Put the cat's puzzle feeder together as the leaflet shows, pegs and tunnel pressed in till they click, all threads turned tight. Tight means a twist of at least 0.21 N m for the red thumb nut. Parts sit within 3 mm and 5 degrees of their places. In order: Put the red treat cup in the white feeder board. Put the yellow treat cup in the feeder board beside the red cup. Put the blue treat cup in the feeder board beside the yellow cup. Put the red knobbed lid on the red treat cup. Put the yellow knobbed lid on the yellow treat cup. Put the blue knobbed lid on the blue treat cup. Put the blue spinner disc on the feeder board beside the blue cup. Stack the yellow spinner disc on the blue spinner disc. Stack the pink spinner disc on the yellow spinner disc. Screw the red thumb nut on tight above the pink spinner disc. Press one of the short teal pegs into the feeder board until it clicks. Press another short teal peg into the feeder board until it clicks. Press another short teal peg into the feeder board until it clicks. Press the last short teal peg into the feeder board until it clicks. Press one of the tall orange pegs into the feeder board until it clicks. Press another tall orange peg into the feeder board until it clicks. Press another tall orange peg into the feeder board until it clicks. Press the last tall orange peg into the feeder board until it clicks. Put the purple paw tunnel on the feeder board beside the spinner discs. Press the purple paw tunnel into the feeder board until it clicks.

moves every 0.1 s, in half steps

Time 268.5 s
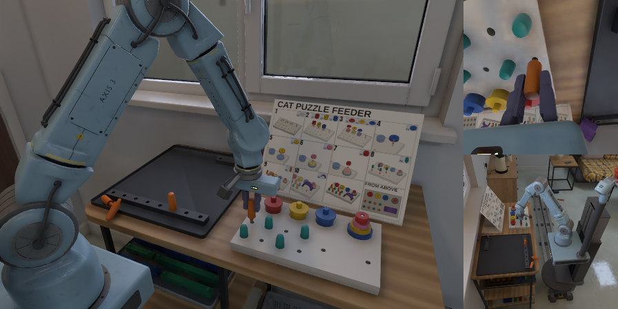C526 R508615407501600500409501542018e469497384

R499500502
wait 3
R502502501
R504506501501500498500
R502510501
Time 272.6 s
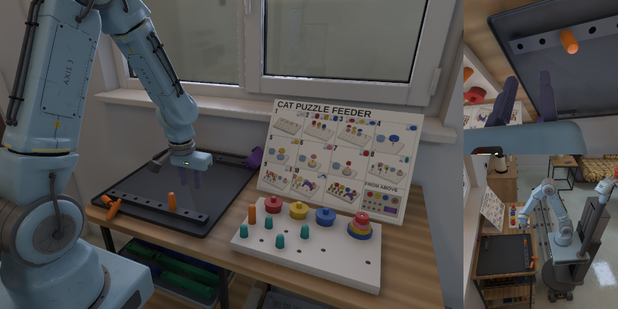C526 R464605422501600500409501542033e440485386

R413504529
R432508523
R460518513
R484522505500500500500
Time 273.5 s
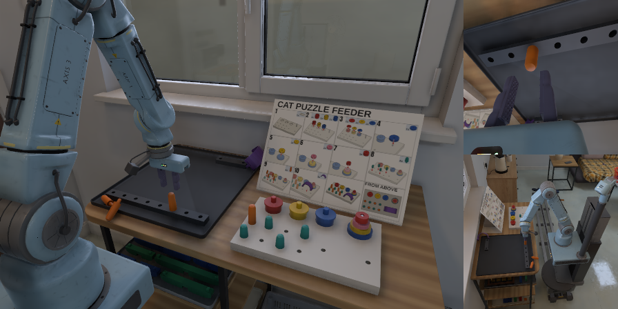C526 R451609426501600500409501542033e434486392

R501516498
R500528500
R502540501
R503546499
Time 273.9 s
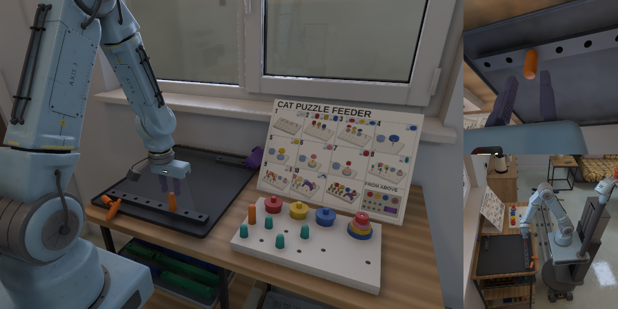C526 R452615426501600500409501542033e436489397

R502540501
R501528498
R505516497
R507508498
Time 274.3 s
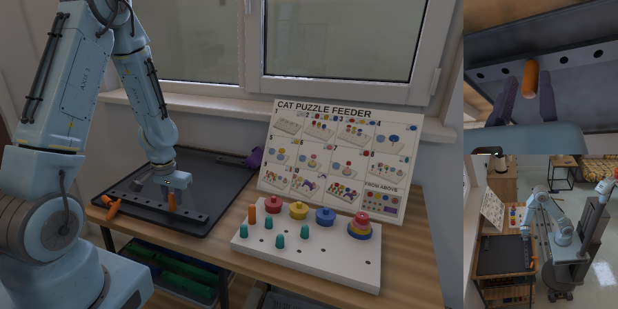C526 R452621426501600500409501542033e439493402

hold
hold
R500500500500500500467
hold
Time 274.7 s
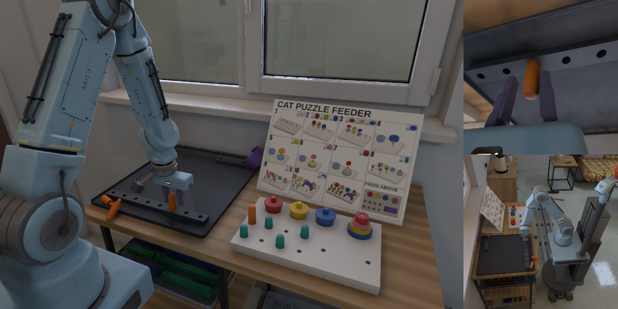C526 R453622426501600500409501542033e440494402

hold
hold
hold
hold
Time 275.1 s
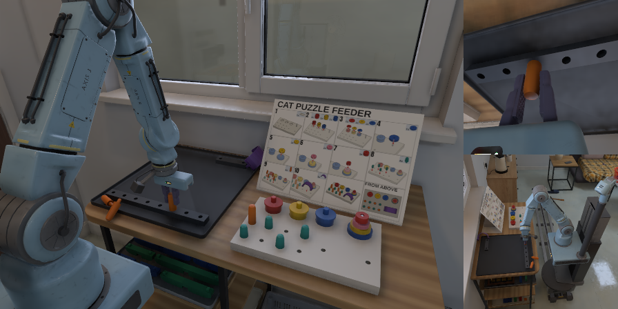C526 R453622426501600500409501542019e440494402

hold
hold
R500482500
R504460501
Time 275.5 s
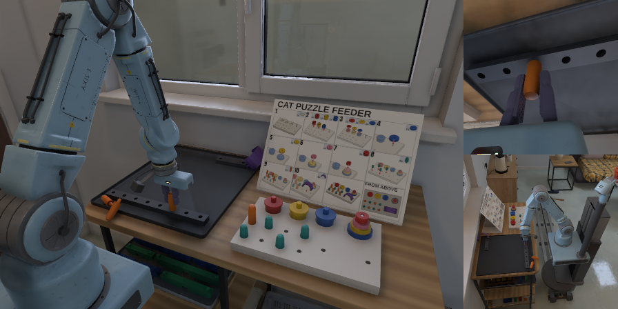C526 R453620426501600500409501542018e439493401

R517436507
R535424515
R560426523
R583442530
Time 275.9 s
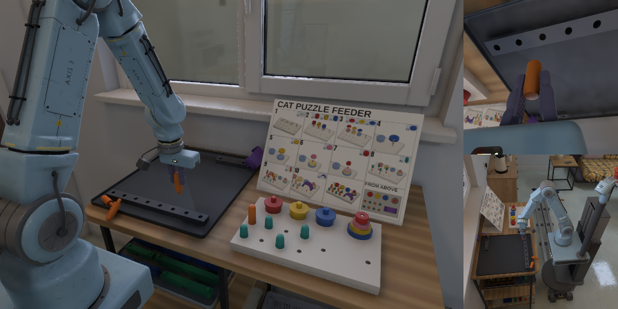C526 R458607428501600500409501542018e437486390

R596456528
R599462519
R605466506
R606474496
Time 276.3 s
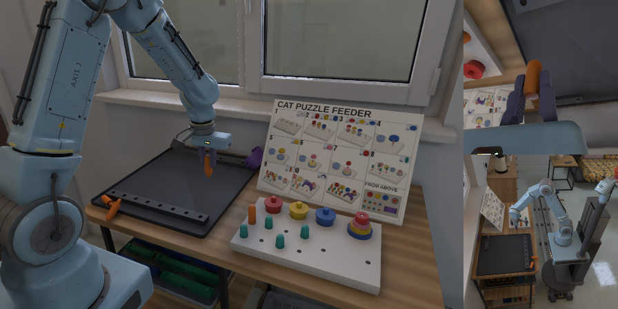C526 R480597433501600500409501542018e445487388

R606484483
R604494470
R601504454
R592514443
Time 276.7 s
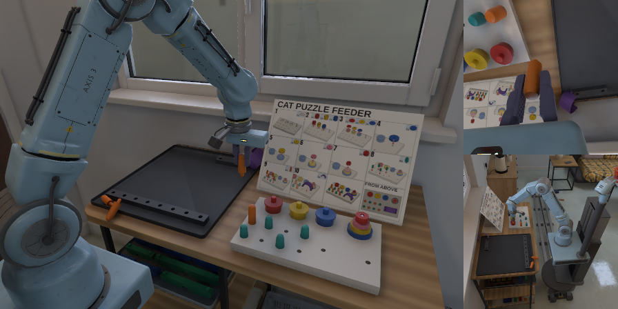C526 R506594426501600499409501542018e457491386

R582524434
R574534425
R565540420
R555544419
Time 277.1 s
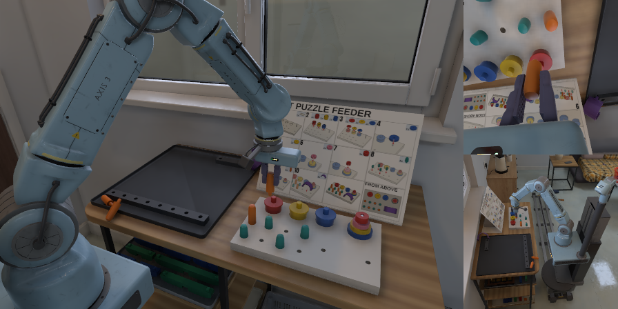C526 R522601410501600500409501542018e469496382

R543552425
R529554442
R515548467
R506536489
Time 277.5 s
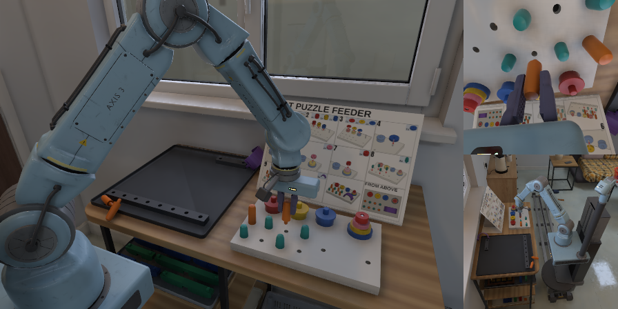C526 R529612397501600500409501542018e478501378

R500520500
hold
hold
hold
R500500500
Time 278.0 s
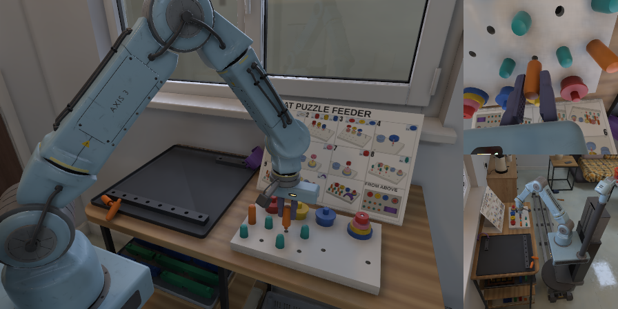C526 R529615397501600499409501542018e479502378

R500504500501500498500
R500508500
R500510500499500497500
R500510500
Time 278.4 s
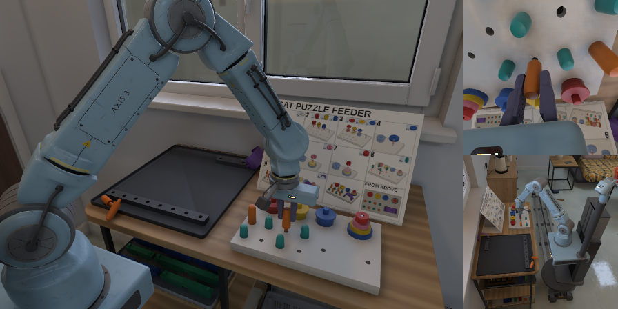C526 R529617397503600499409503542018e480503379

R500510500
R501512498
R500512500
R500514500
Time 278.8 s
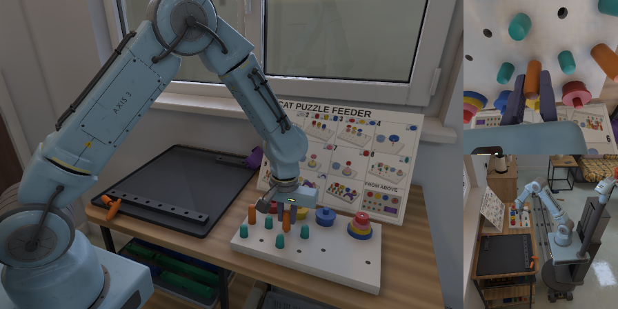C526 R529619397503600499409503542018e481504380

R500516500
R500514500
R500518500
R500518500
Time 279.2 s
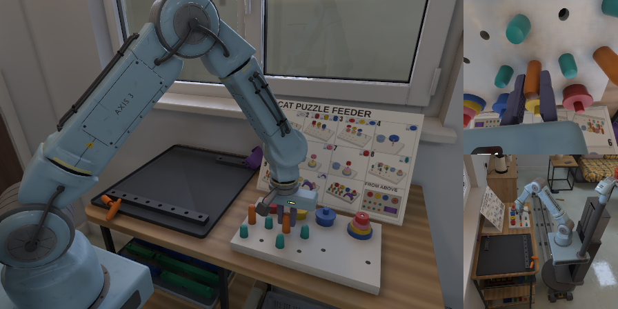C526 R529621397503600499409503542018e482505380

hold
R500506500
R500502500
R500498500
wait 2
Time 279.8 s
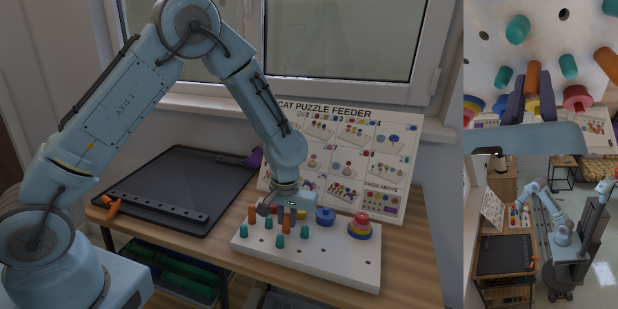C526 R529621397503600499409503542018e482505380

R500498500500500500511
hold
hold
hold
R500498500
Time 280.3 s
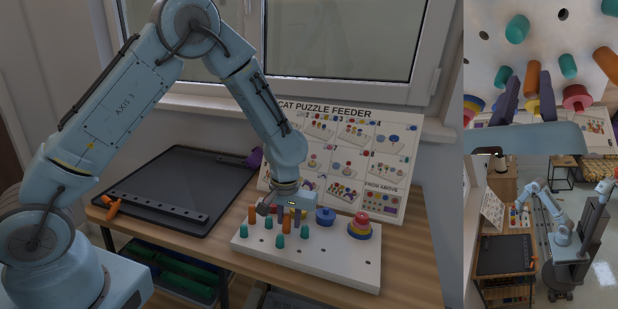C526 R529620397503600499409503542030e482505380

R497496501
R497490501
R497478501
R495464503
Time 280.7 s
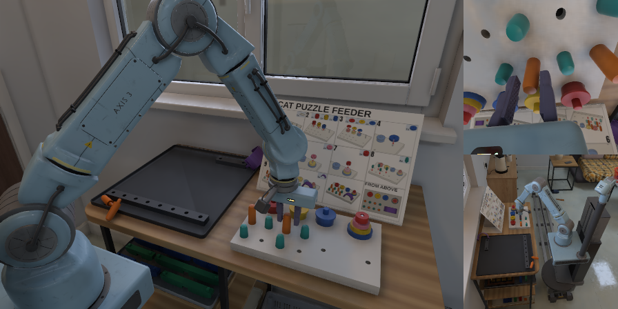C526 R529618397503600499409503542030e480503380

R487448508
R472442516
R442462530
R420484540
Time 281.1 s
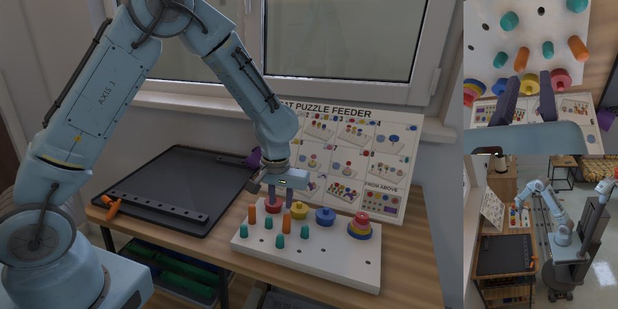C526 R522607401503600499409503542030e471496379

R408496544502498501500
R404498543
R404498539
R402498536
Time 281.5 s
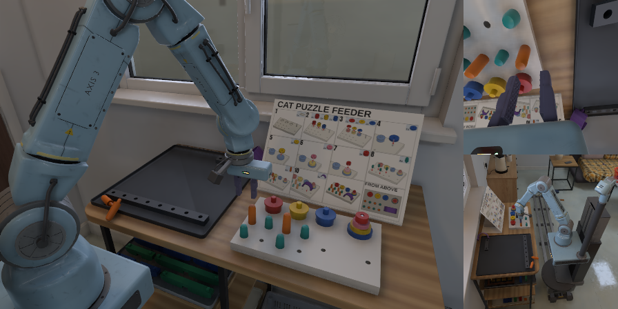C526 R501607411503600500409503541030e459491383

R402498532
R400498531501500503500
R399498527
R400500523502500501500
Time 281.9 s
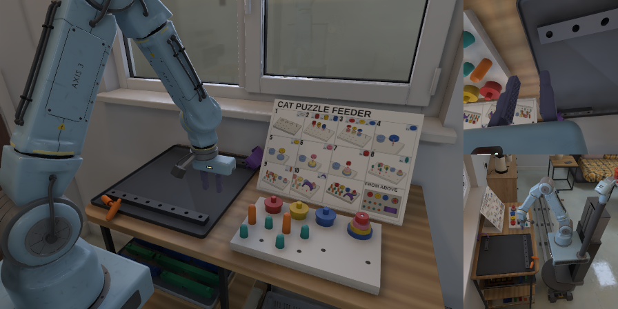C526 R479606417502600501409501541030e447487385

R397500522
R397502520
R396504515
R397508514502498501500
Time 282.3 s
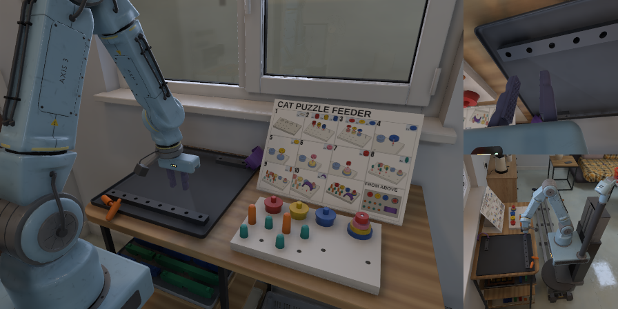C526 R456607422502600502409501541030e435484387

R398512512
R399516508
R398520503
R399522500
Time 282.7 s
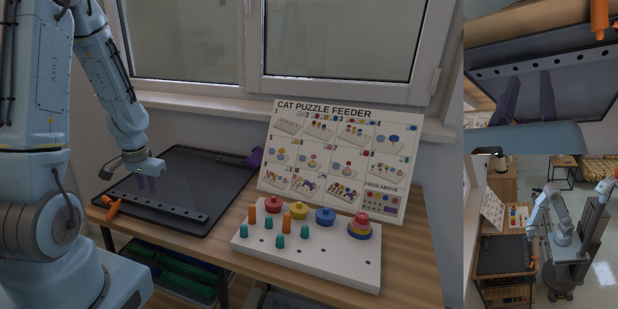C526 R433610423502600503409501541030e423484391

R400526498502500501500
R405530495
R412534493
R430536495
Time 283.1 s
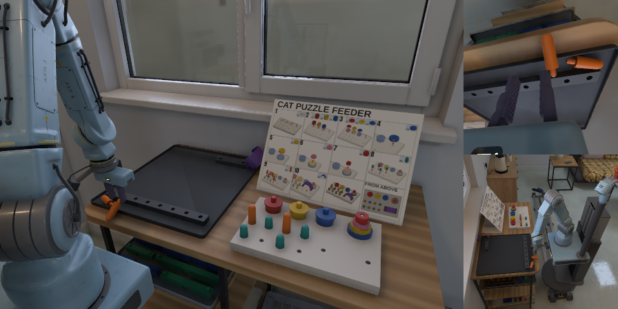C526 R412617423502600504409500541030e409488397

R462536501
R487532507
hold
hold
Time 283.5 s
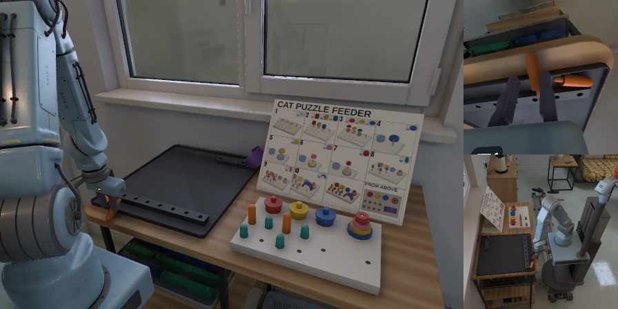C526 R407623423502600504409500541030e406492404

hold
hold
R501512504503498499497
R499524508505496497497
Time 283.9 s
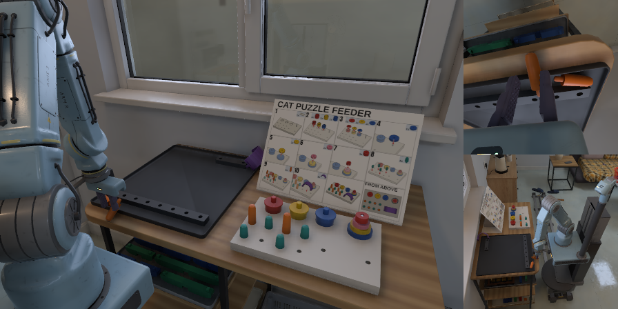C526 R407624423502600505408500540030e405493405

R501526511
R503518509
R505512504
R506506502
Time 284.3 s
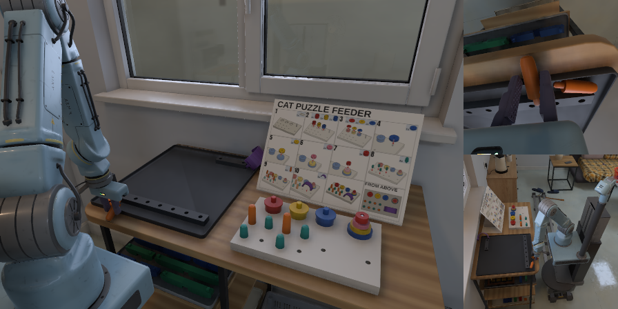C526 R408628425503600506408500539027e405497410

hold
hold
R500500500500500500473
hold
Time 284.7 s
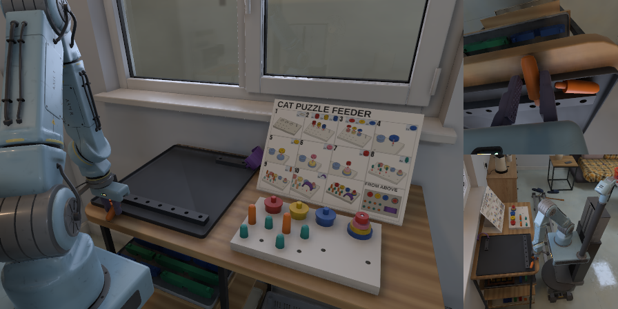C526 R408628425503600506408500539026e406497410

R499502502
hold
hold
hold
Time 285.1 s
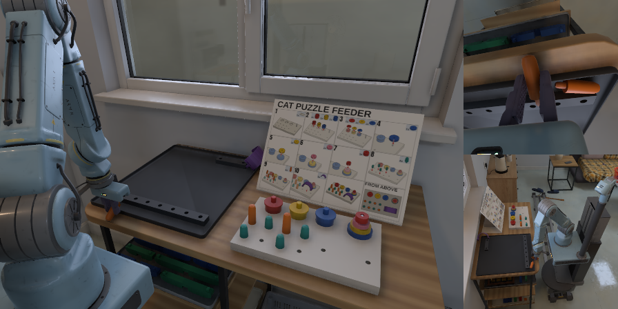C526 R408628425503600506408500539019e405497410

hold
hold
R495488494
R495476490500496500500
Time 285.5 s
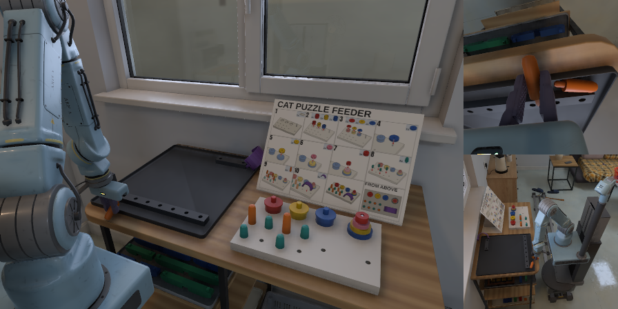C526 R408627425503600506408500539019e405496409

R504474499497482497500
R514482515494468492500
R523488528493454489500
R528492536490444486500
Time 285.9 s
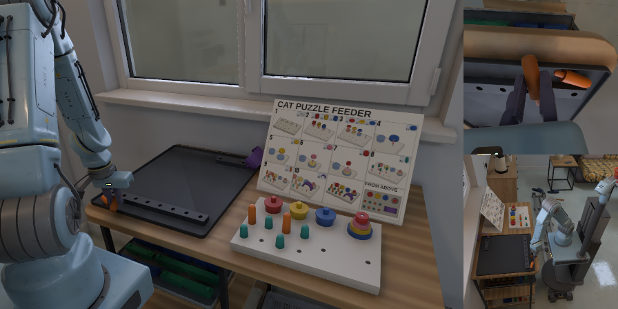C526 R412623428508600503401508511019e403493405

R533496542488440484500
R532496544488440486500
R533498540485442487500
R535502542485440487500
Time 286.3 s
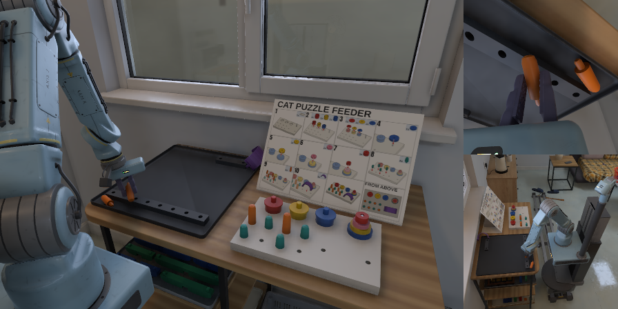C526 R418622437517598499406516470019e403496408

R531502541483440488500
R532502539481440488500
R533504542480442490500
R531504541478442491500
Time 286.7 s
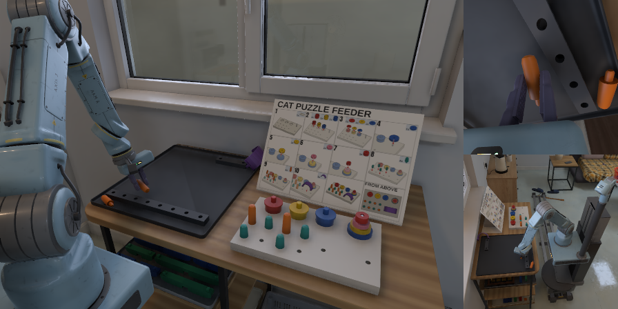C526 R426623447529596494436515425019e405500414

R533508542476442490500e507526530
R532510539476444490500
R526514536479450493500
R523518528483460495500
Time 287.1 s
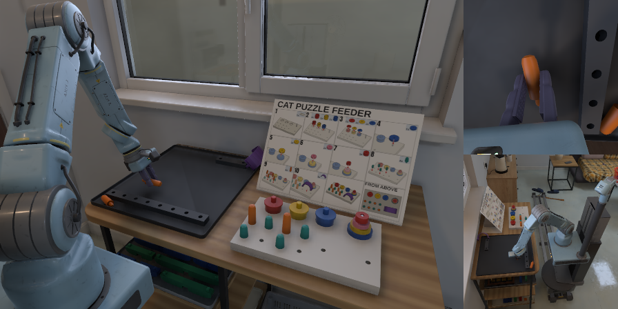C526 R433625455538592491471503404019e408506421

R514524515490478497500
R503526505496492499500
R501516503
hold
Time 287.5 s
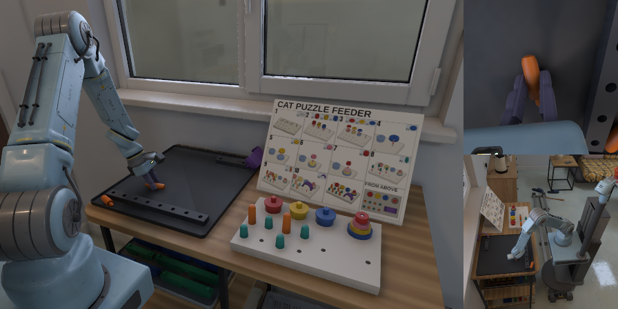C526 R434630457540591491478500402019e408511425

R500500500
hold
R498500499500500500510
hold
R500500500
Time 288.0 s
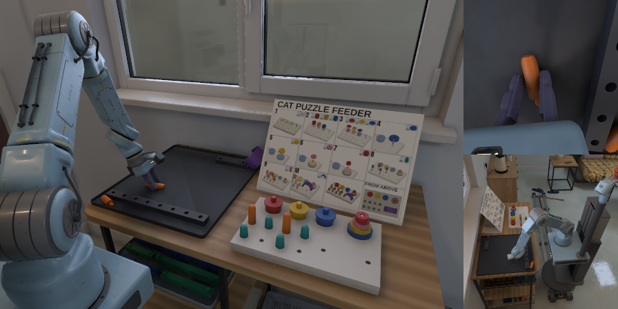C526 R434630457539591491478500402029e408511425

hold
R501500498
R499498496
R499492496
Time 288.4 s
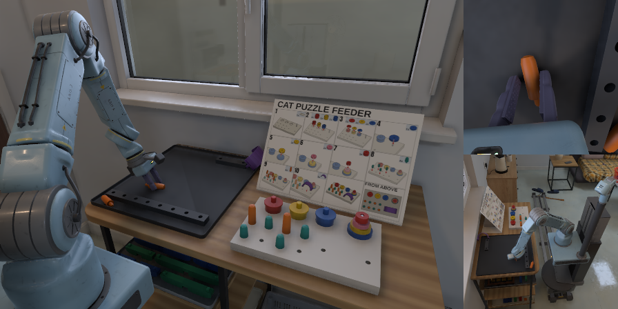C526 R434629456539591491478500402029e408510425

R499480497
R500468500502504501500
R500466500507516504500
R500476500510532509500
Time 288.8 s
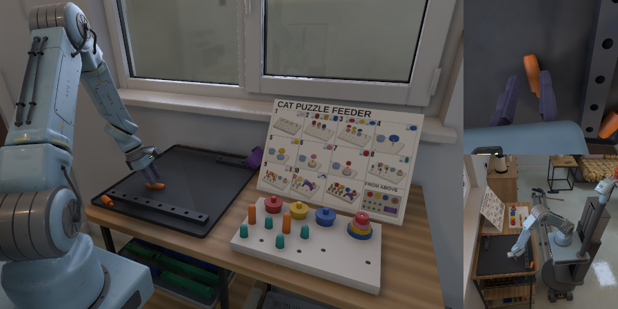C526 R434624456538592491473502404029e409506421

R501486503514546515500
R501494504517554518500
R501496504517556518500
R501496504515558517500
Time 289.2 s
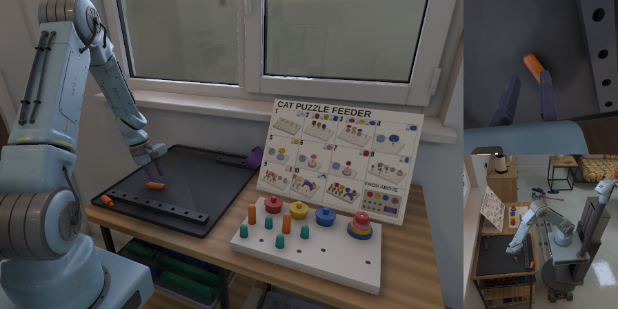C526 R434622457522597491438507422029e417503418

R501496504515560517500
R501498504513560519500
R501498504510560520500
R500496506510560520500
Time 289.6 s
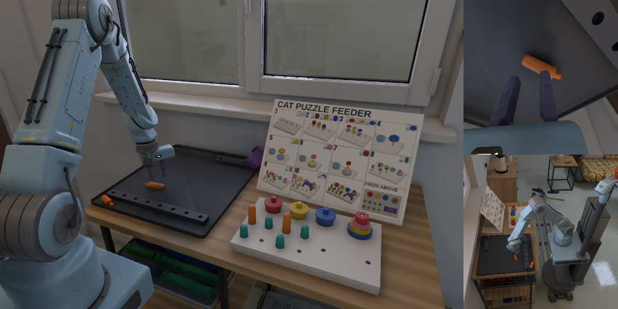C526 R434621458505600495409502458029e426502417

R501496504506560521500
R501498504502558521500
R501498504500558521500
R501496504497558522500
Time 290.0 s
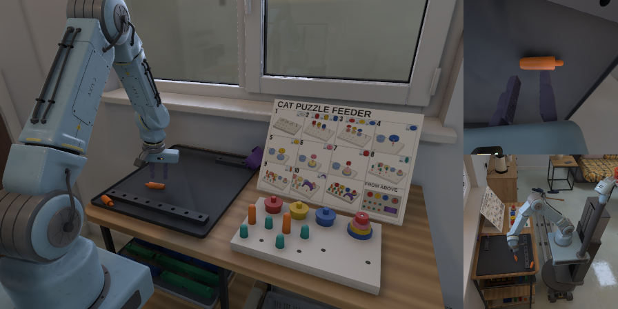C526 R434621459490599499401490497029e434502415

R501496504495558523500
R501498504492558525500
R501498504490556524500
R501496503488556525500
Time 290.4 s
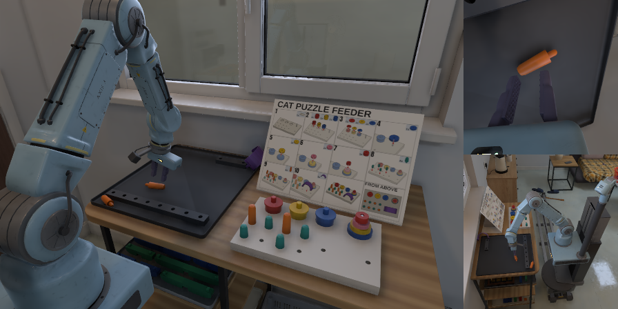C526 R434620459472596503413474541029e442503414

R501496503483554526500
R501496504481554526500
R503498505479552525500
R503498503476552528500
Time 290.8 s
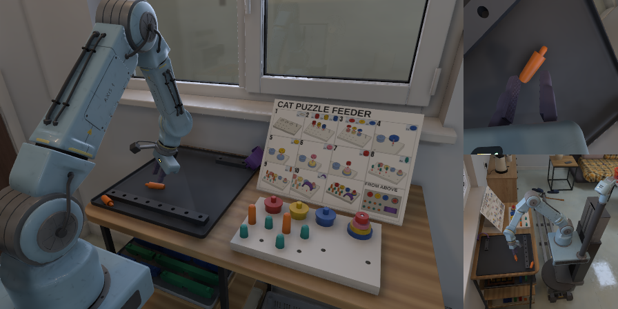C526 R434619460454589506449468580029e448506414

R501498504474550528500
R501496504474548528500
R501496504472548529500
R503498505472548529500
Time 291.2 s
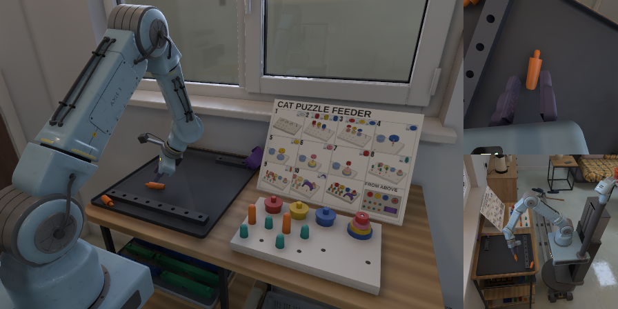C526 R435618461439579510490480597029e453509415

R503498505473544527500
R503500503476538524500
R501512503484524516500
R499520502491512510500
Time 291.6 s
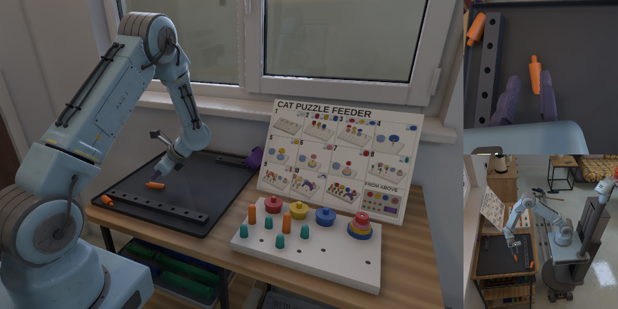C526 R435619462430570515520498598029e457513417

R500516500497506503500
R500504500
hold
hold
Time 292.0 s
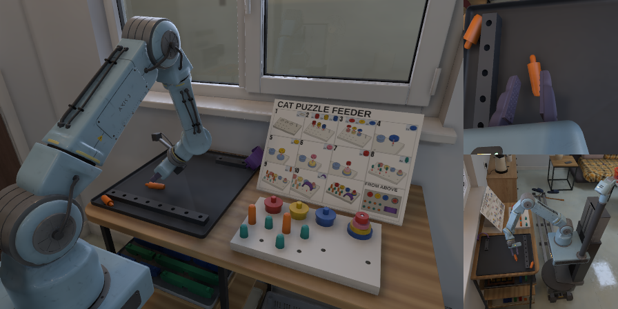C526 R435621462429569516522500597029e457514418

R501510498
R503520497
R503528497
R503530499
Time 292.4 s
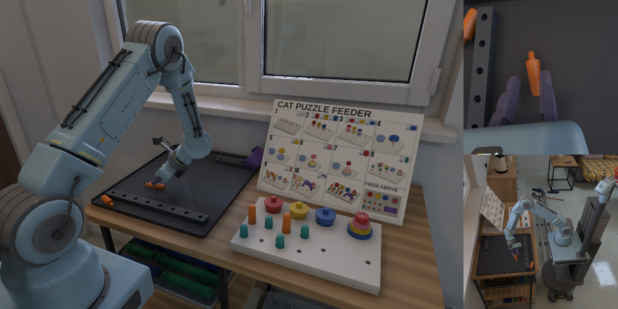C526 R435625462429569516522500598029e459517419

R502526501
R500520500
R500512500
R500506500
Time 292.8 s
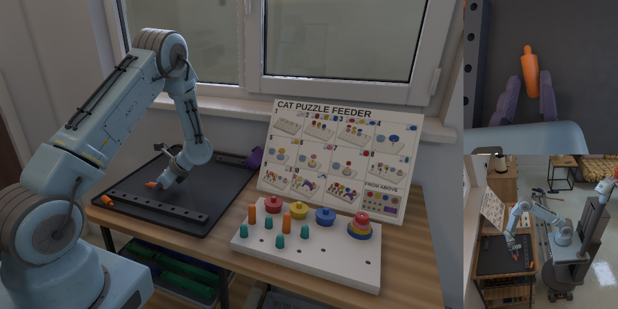C526 R435629462429569516522500598029e461521421

hold
hold
R500500500500498500471
hold
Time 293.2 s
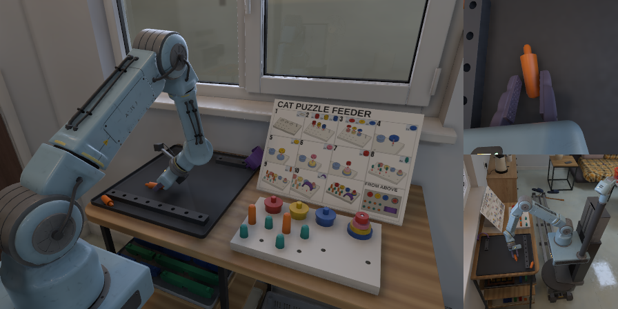C526 R436630462429569516521500598024e461521421

hold
hold
hold
hold
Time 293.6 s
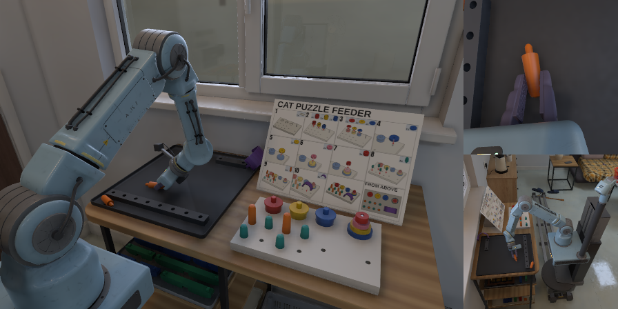C526 R435630462429569516521500598018e461521421

hold
hold
R500486500
R500466500
R506438494503500497500
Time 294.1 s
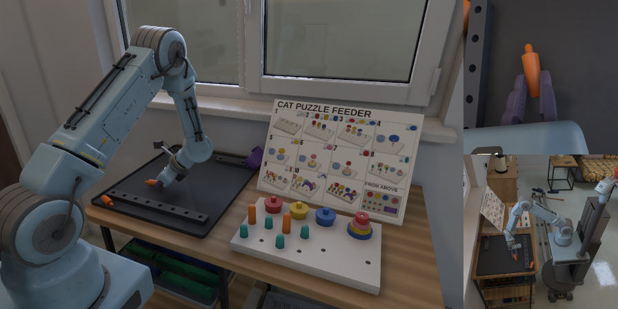C526 R436627462429569516521500598018e459518420

R517422485509496492500
R541428465519490485500
R562446450529484480500
R574458439535480475500
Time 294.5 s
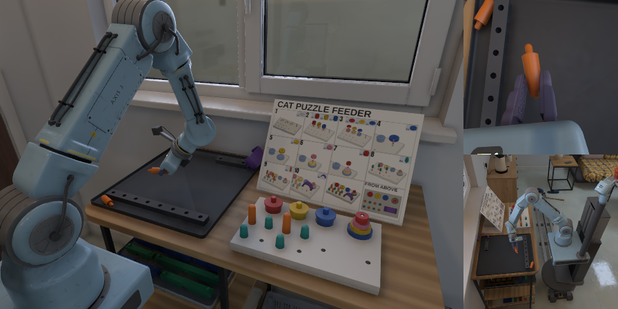C526 R444611455435573521514484598018e458504406

R576464438536480474500
R576470438534480471500
R577476436533480469500
R577482434533478469500
